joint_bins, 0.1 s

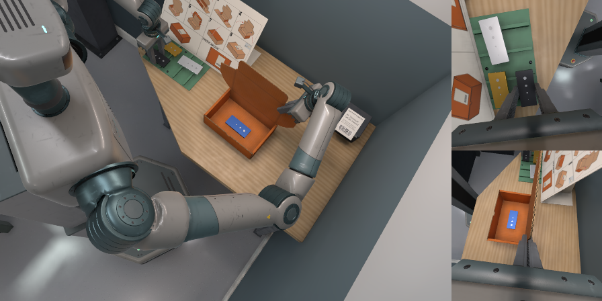R joints 55 18 -46 79 73 -100 -67, 646 -59 1059, -17 38 -91, 92 40 -1, 2. L joints 30 73 -71 120 54 -66 -11, 365 417 886, 0 0 -100, -89 -45 0, 44. Torso joints 916. Base. Camera 180 -358 2099, 20 23 -95, 89 -45 8

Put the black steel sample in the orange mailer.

128 128 128 128 128 128 128 0 133 128 131 135 132 119 132 67 128 128 128 128
